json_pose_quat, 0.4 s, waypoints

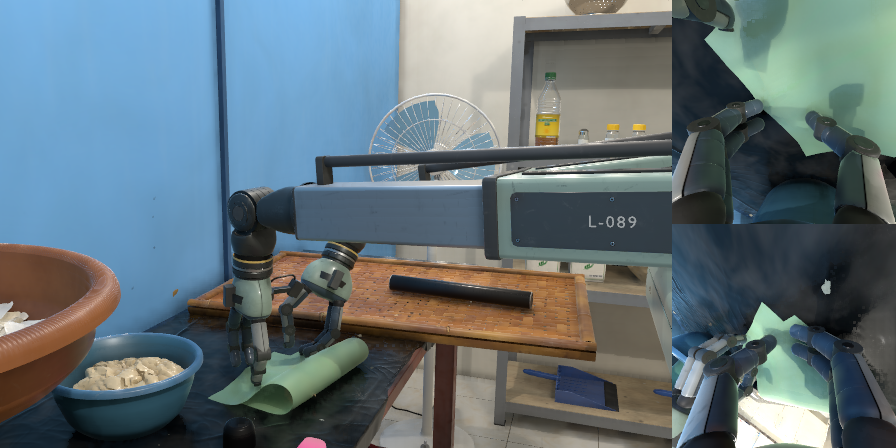R 676 -112 25, 24 51 -82, -74 -46 -50, 14, tips 0 -17 145, 12 14 146, -12 16 147. L 712 -6 23, 8 -4 -100, -73 68 -9, 46, tips 0 33 146, 12 -31 147, -12 -30 147. Camera 256 807 415, 35 -92 -18, -93 -36 0
{"right": {"position": [0.676, -0.112, 0.025], "rotation": [0.297, -0.853, 0.429, 0.006], "gripper": 0.014, "thumb": [0.000, -0.017, 0.145], "index": [0.012, 0.014, 0.146], "middle": [-0.012, 0.016, 0.147]}, "left": {"position": [0.712, -0.006, 0.023], "rotation": [0.030, -0.401, 0.915, -0.037], "gripper": 0.046, "thumb": [0.000, 0.033, 0.146], "index": [0.012, -0.031, 0.147], "middle": [-0.012, -0.030, 0.147]}}

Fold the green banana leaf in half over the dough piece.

{"right": {"position": [0.676, -0.113, 0.021], "rotation": [0.299, -0.853, 0.428, 0.009], "gripper": 0.022, "index": [0.012, 0.029, 0.150]}, "left": {"position": [0.714, 0.003, 0.017], "rotation": [0.027, -0.395, 0.918, -0.033], "gripper": 0.045, "thumb": [0.000, 0.032, 0.146], "index": [0.012, -0.030, 0.147]}}
